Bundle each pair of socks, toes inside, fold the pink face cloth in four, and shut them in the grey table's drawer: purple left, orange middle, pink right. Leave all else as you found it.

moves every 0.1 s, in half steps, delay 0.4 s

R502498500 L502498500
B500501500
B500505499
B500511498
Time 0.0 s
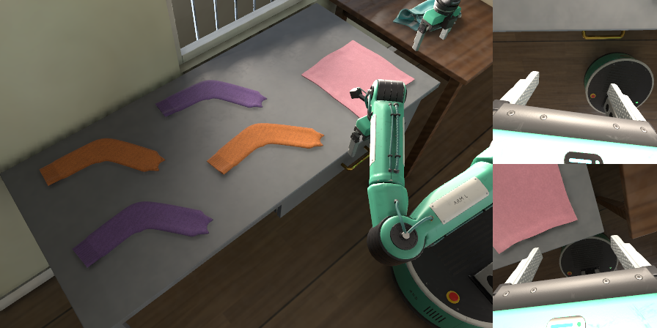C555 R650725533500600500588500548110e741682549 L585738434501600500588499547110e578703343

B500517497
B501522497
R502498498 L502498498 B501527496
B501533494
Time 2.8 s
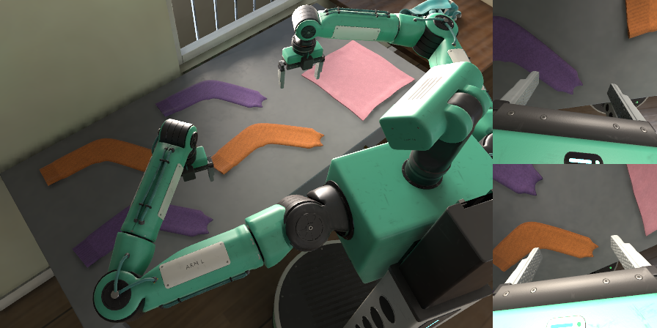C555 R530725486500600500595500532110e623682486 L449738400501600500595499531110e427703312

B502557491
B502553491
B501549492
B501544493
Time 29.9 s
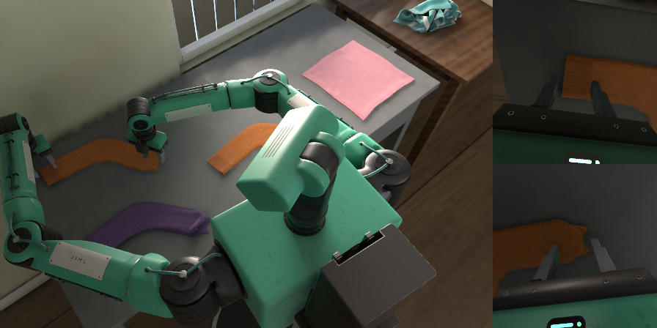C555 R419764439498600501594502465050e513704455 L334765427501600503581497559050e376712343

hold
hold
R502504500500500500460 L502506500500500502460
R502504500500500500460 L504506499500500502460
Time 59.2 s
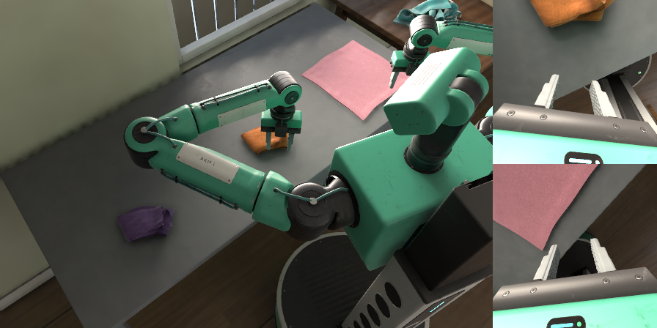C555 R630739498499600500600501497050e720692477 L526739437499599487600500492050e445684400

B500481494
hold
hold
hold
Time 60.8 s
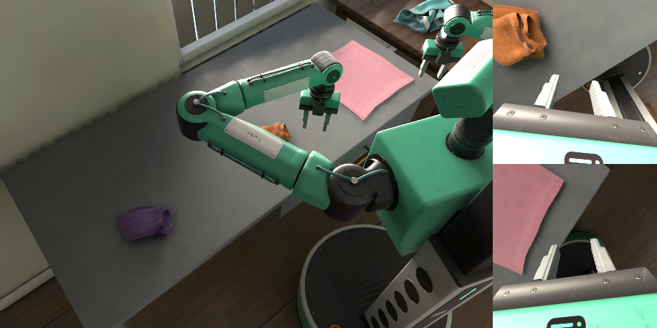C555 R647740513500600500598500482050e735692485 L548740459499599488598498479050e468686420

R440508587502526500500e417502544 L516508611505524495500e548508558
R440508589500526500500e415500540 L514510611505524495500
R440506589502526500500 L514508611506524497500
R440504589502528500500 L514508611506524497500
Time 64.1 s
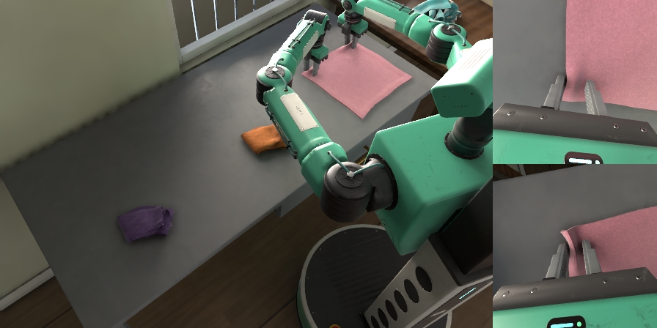C555 R599767582513599507565496424008e650703506 L554767545504600497566496425012e515703461

hold
hold
hold
hold
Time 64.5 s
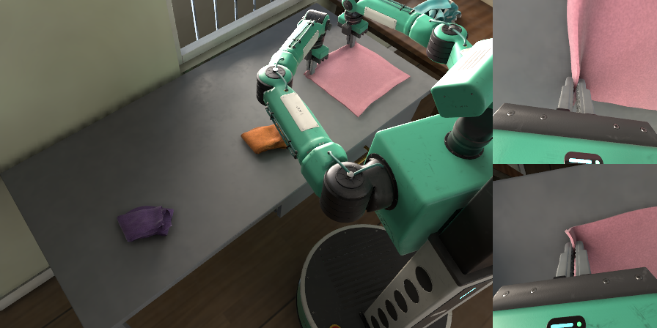C555 R598767582513599507565497424004e650703506 L554767545503600497566496425006e515703461

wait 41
R509478489499500504500e527484504 L507478489502500502500
R517450479495500511500 L515450478505500503500
R531424465496500517500 L529424464507500505490e477454493
R540416452499500518500 L540416452507500507500
R550426440501500518500 L548426441509500509500
R557442433504500516500 L555444434509500509500
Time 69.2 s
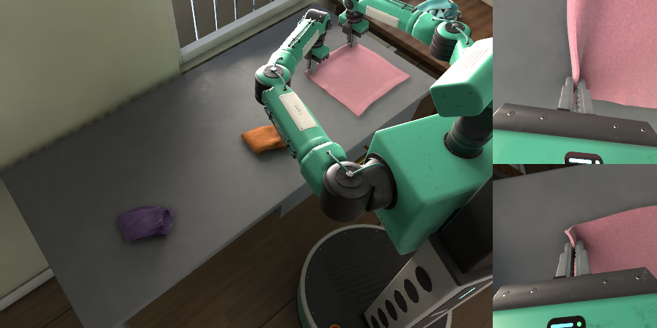C555 R600763581510599505566498425004e657700508 L555763543502600499567498425006e513701460

R562460427508500515500 L561462429512500510500e493468495
R566476422510500515500 L564478426514500512500e504468499
R566496420512500514500e626506462 L564496422514500514500
R566512422514500514500e619510455 L564512424514500514500
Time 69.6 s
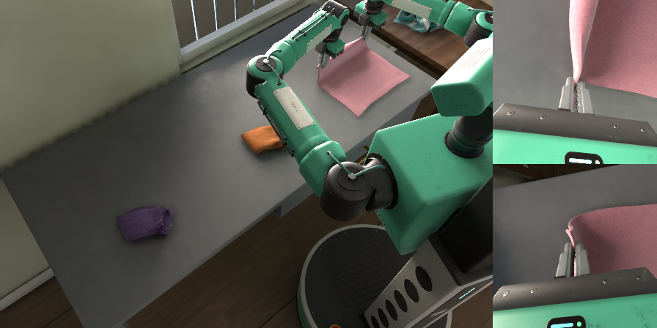C555 R610748569497600507566507425004e685694508 L565748532496600505566507426004e507691458

R562526425514500514500 L562528427514500512500
R560540427514500514500 L559540429514500512500
R550550438514500512500 L548550441514502512500
R539558450512500510500 L538560452514502510500
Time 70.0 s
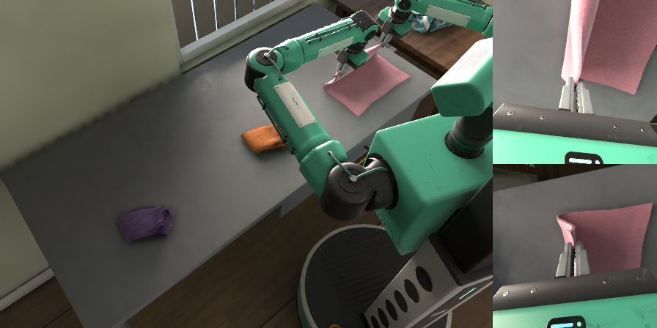C555 R623747553487598517564521426004e713694500 L579746516486598516565521427004e509685458

R524556468509500509500 L524556468509500507500
R514544482507500507500 L514544482507500505500
R505522489 L505522491
R501506494 L501506496
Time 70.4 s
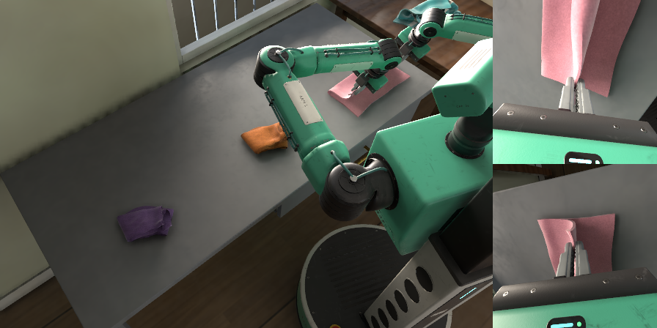C555 R634757540479594526562534429004e731701489 L590757504478594526562534429004e516688461

hold
hold
R500498498500500500540 L500498498500500502540
R500498498500500500540 L500498498500500502540
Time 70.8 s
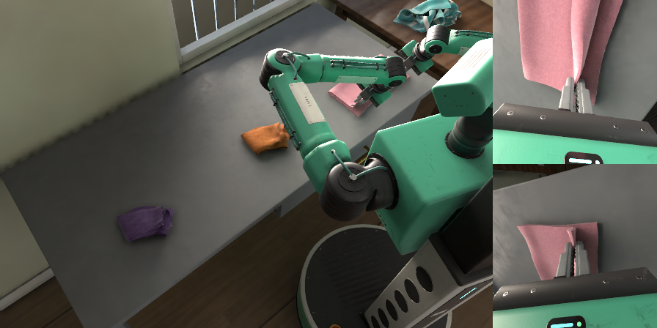C555 R636764538476593529561538430004e735703486 L592763501476593528562537430004e518691463

R498496498502500500540 L498498498500500500531
R498496498502500500520
hold
hold
hold
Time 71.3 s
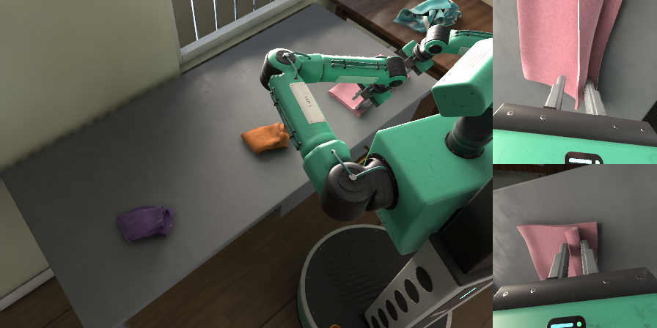C555 R637764538476593529561537430041e735703486 L592763502475593528561537430050e519691463

hold
R507472489495492495505e498482502 L507480489497500496500
R515448480492484487500 L512460482493500493500
R514446482494476483500 L507442477489500491500
R509462491494468483500 L496440474488500490500
R504476499496464486500 L473448478489500491500
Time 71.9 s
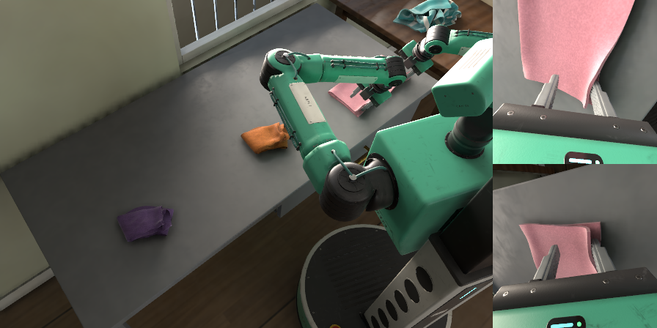C555 R637763538476593529561537430055e735702486 L592763501476593528561537430050e519690463

R502486502496464488500 L449462481491500493500e446482473
R501492504498464488500 L433474485493498495500
R499494506498464488500 L430482488493500495500
R497496508499464490500 L428488488493500495500
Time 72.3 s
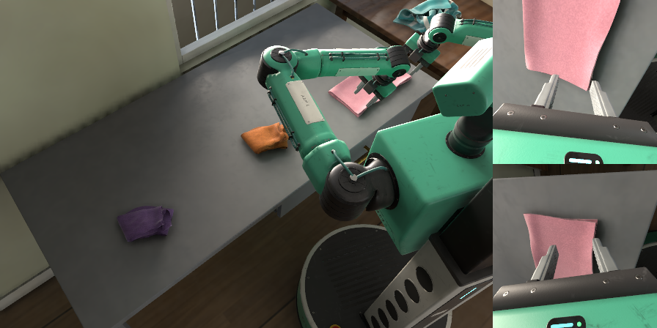C555 R639753535482596520578526443055e734698487 L593751497483596521564527428050e513686460

R497498508499464490500e482492515 L428490490495500495500
R499500508499464492500 L428490488495500495500
R497500508499462492500 L428492488494500497500
R497502508497462492500 L428492488494500497500
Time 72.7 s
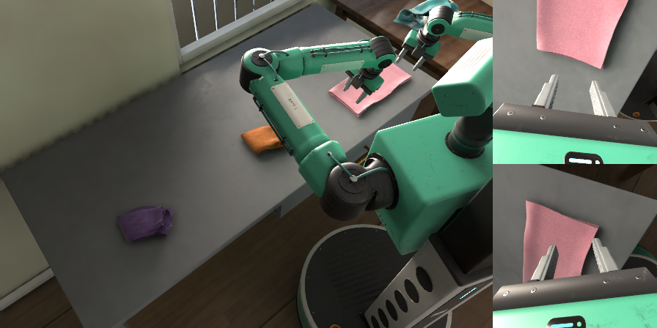C555 R640752537485598514592519465055e731697489 L579746494487598515565520426050e499685452

R497502510497464494500 L428492488495500497500e447500451
R497502510497464494500 L428492488495498495500e451500450
R497502510497462494500 L428492488495498495500e452500448
R497502510497462494500 L428492488493500495500e457504450
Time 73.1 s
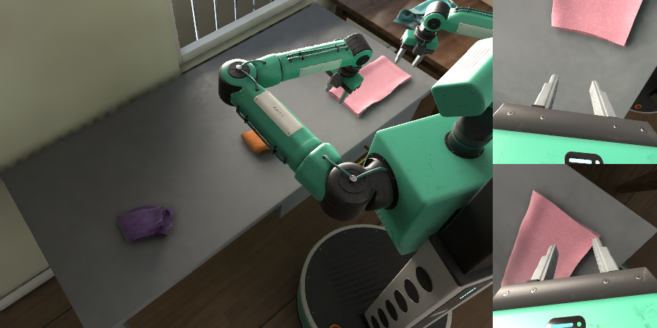C555 R639753539488599510598513488055e729696491 L566745492490599512565516426050e489685445

R497502508497462496500 L428492488494500497500
R497502508497462496500 L428492488494500497500
R497504510497464496500 L430492490495500497500
R497502510497464496500e478498513 L430490490495500495500
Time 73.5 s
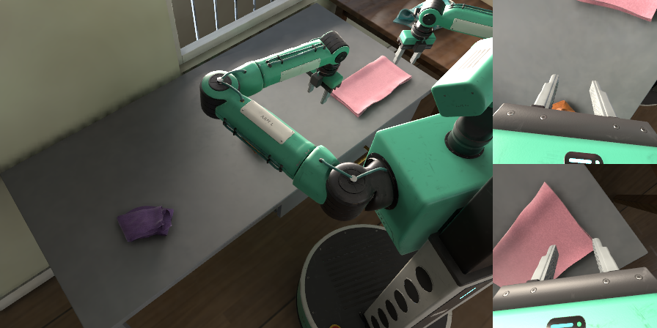C555 R639754542490599503598509519055e724697493 L549743490494600508566510426050e475686431

R497502510497464496500e478494513 L430488490495500495500
R499502508498468498500 L440490490495500497500
R499502506498476498500 L454492490496500499500
R500500502498486500500 L475494493
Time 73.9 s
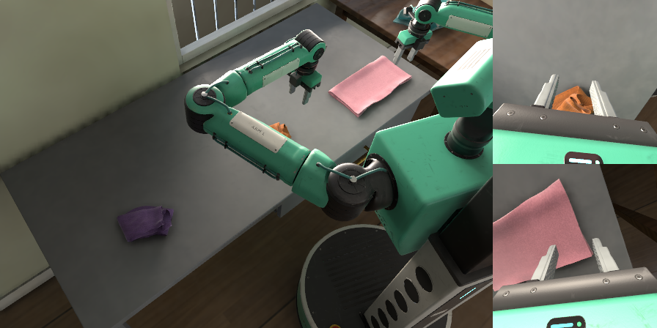C555 R638755544492600499590507542055e722697495 L535742488496600504566505425050e469687423

R500498500
hold
hold
hold
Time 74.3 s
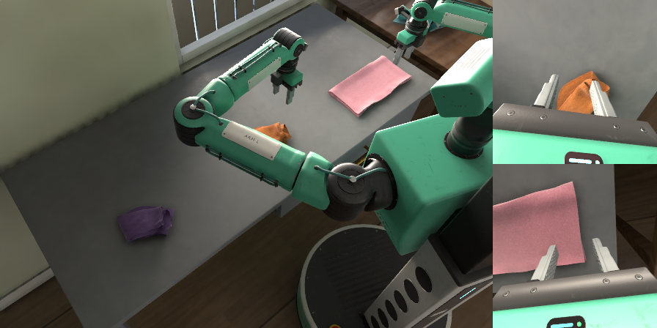C555 R638755546495600495577507563055e718697497 L521740486500600500566500425050e464687414

hold
L500500500
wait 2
L502498498
hold
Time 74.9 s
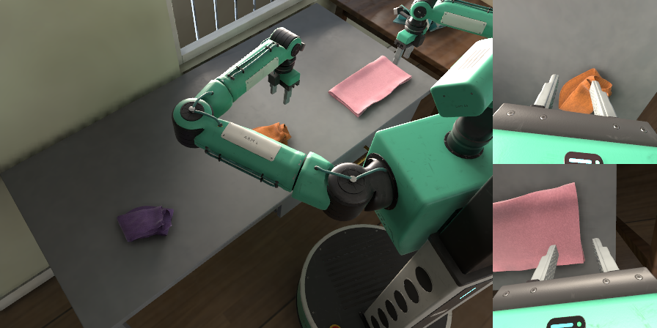C555 R638755547494600495577508564055e718697497 L521740486499600500566501425050e464687414

hold
R488524502502502498500
R478548505502504498500
R482552504
R494540501
R500526498
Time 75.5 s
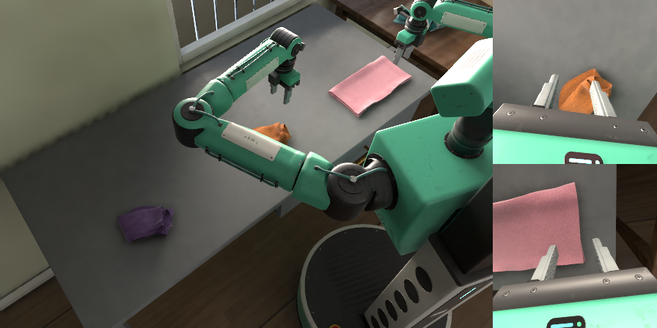C555 R637757547495600495577507563055e717697497 L521740486499600500566501425050e464687414

R500518498
R500508498
hold
hold
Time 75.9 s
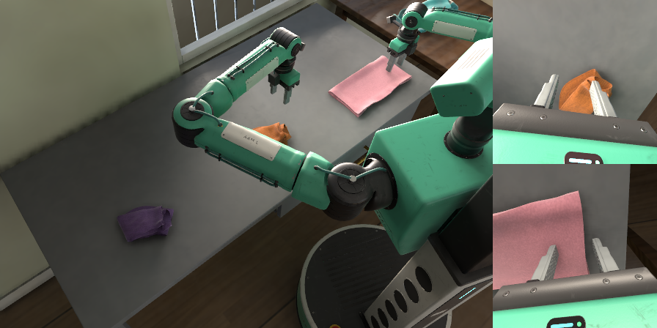C555 R635767548495600496578507562055e715701499 L521740486499600500566501425050e464687414

hold
R500504498502502500460
R500504498502502500460
R502504498500500498460
R504506499500500498490
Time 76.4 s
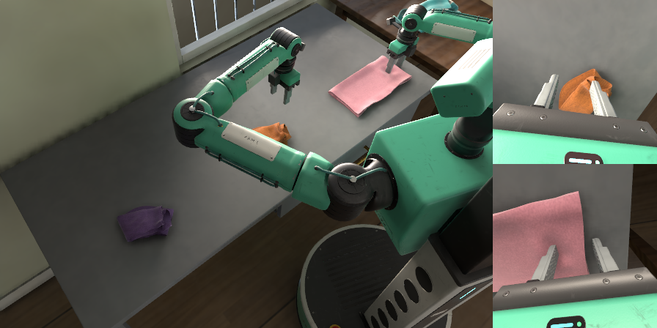C555 R635767548495600496578507562055e715702499 L521740486499600500566501425050e464688414

R504508499500500498495
R502506498500500500492
R504506497502500498495
R504506497502500498495
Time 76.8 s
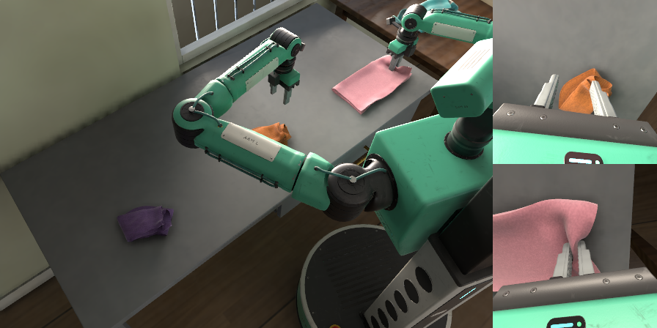C555 R634767547495600496578507562016e715702499 L521740486500600500566501425050e464688414

hold
hold
hold
hold
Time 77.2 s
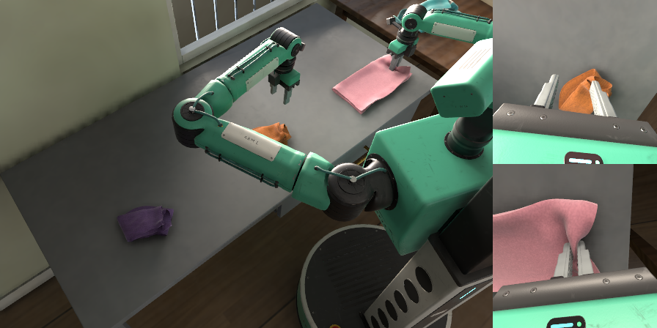C555 R634767547495600496578506562009e715702499 L521740486499600500566501425050e464688414

R493480491501500496500
R483452482503500494500e485474508
R468428472507500491500e479462511
R457420464509500491500e468458515
R445428455510500488500
R436442448510500486500
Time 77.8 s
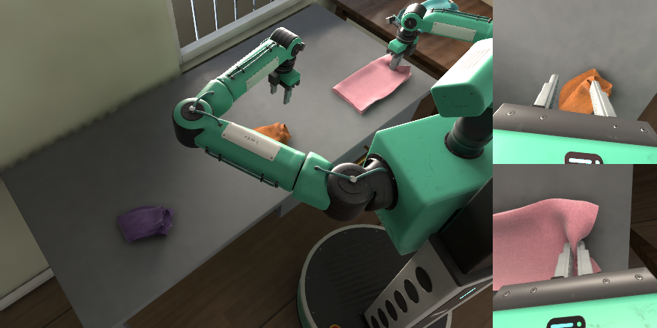C555 R633762546497600497579504562008e714699499 L521740486499600500566501425050e464687414

R429462441510500484500
R427476440512500484500
R425496438512500484500e412482522
R425510440512500484500e408486519
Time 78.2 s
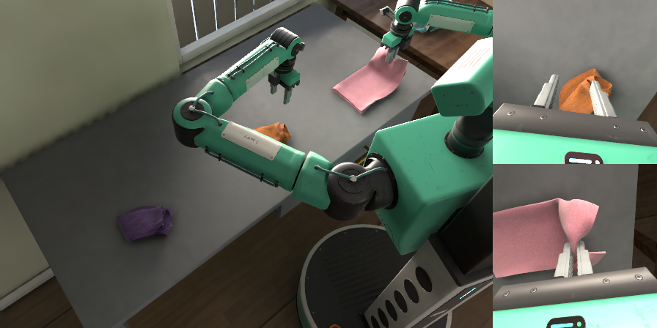C555 R621748537505600504578493562008e706691502 L521740486499600500566501425050e464687414

R427522440512500484500e403496516
R431534443512500484500e403510512
R441546452512500486500e406516507
R454556460510498488500e420524503
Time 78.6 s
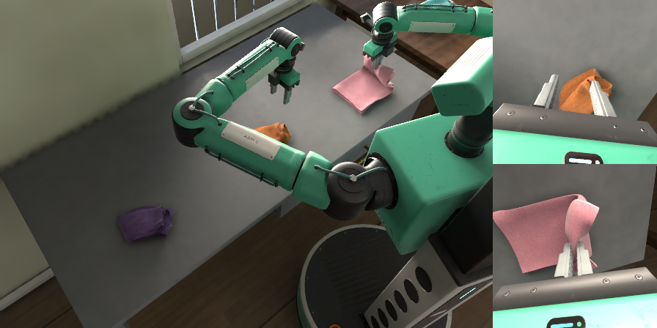C555 R605746525517598513577479560007e689687507 L521740486499600500566501425050e464687414

R470552474509500491500e439524500
R484540484505500493500
R493522493
R500506498
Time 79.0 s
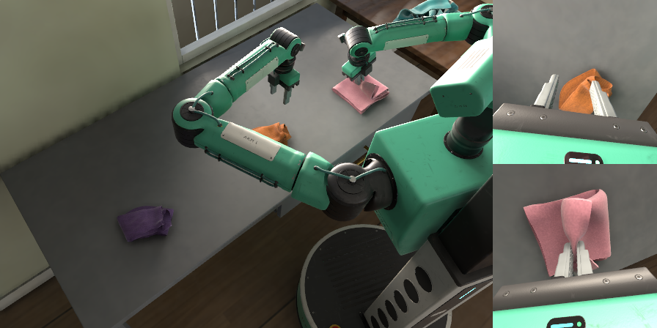C555 R592756514527594521574466558007e670690509 L521740486500600500566501425050e464687414

hold
R502498498502500500500
R502498498
hold
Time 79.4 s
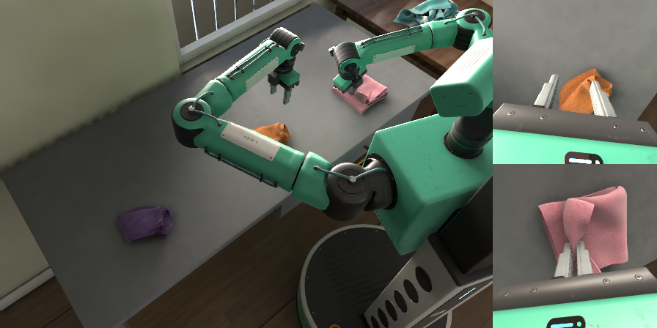C555 R590762512530593523573462557007e664693508 L521740486500600500566501425050e464687414

hold
hold
R504498499
R504498501
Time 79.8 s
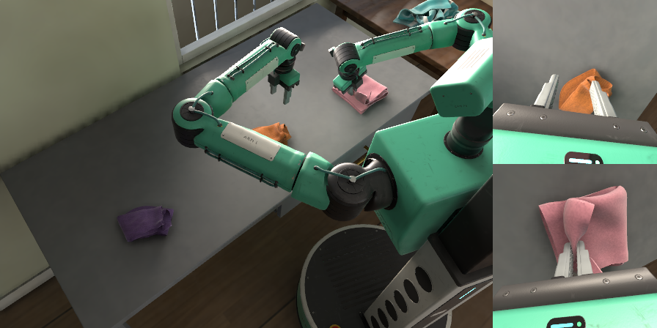C555 R590762512530592524573462557007e664693508 L521740486500600500566501425050e464687414

hold
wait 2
R504500497500500500540
R504500497500500500540
R502498500500500500532
